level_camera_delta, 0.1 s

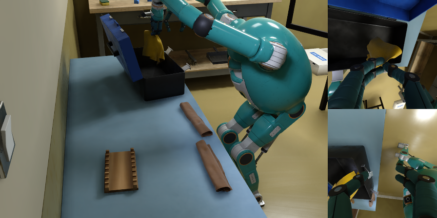R 62 587 1888, 4 94 -35, 93 9 36, 60, tips 0 -40 146, 12 38 147, -12 37 147. L -51 531 1662, -13 94 31, -34 -34 88, 0, tips 0 9 144, 12 -3 146, -12 -3 145. Base. Camera 788, 0 51 86, 100 0 0

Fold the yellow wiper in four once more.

R500500500500500500501t500500500i500500500m500500500 L501495498499500500500t500482490i500515492m500513493 B500500500
